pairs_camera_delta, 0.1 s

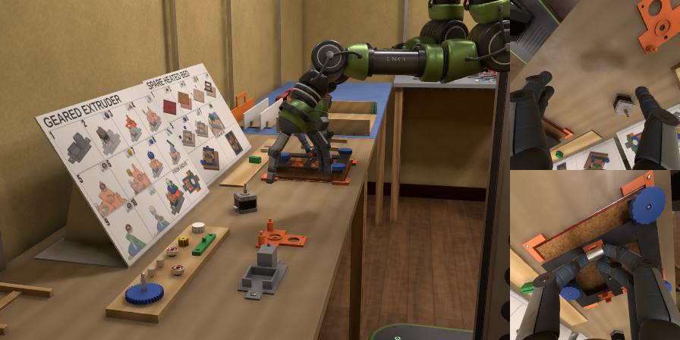R 161 -60 1594, 6 97 25, 80 10 -59, 12, tips 0 -16 144, 12 19 147, -12 9 144. L 93 2 1223, 2 96 28, -87 16 -47, 122, tips 0 70 146, 12 -69 147, -12 -69 147. Base. Camera 444, -2 -96 -28

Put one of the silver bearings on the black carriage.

R: position x=+0 y=+2 z=+1 grip=-12 thumb thumb_x=+0 thumb_y=+7 thumb_z=-3 index index_x=+0 index_y=-13 index_z=-5 middle middle_x=+0 middle_y=+0 middle_z=+0 | L: position x=+0 y=+0 z=+0 grip=-1 thumb thumb_x=+0 thumb_y=+0 thumb_z=+0 index index_x=+0 index_y=-1 index_z=+0 middle middle_x=+0 middle_y=-1 middle_z=+0 | base forward=+0 left=+0 turn_left=+0.0
